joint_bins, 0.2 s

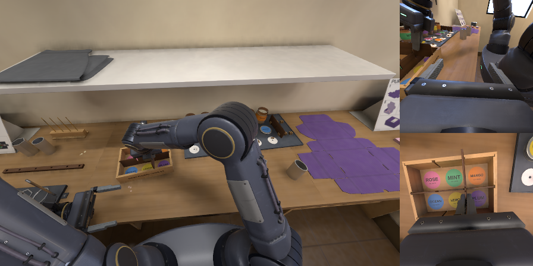R joints -49 51 -1 83 -34 51 62, 457 156 86, 34 4 -94, 12 -99 0, 3. L joints 27 28 -38 121 40 101 7, 254 258 104, 12 -98 -14, -99 -12 0, 110. Torso joints 421. Base. Head -8 46. Camera 52 -9 635, 68 -9 -73, -13 -99 0

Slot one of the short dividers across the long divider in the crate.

128 133 125 133 125 117 133 0 128 128 128 128 128 128 128 255 128 128 128 128 128 128
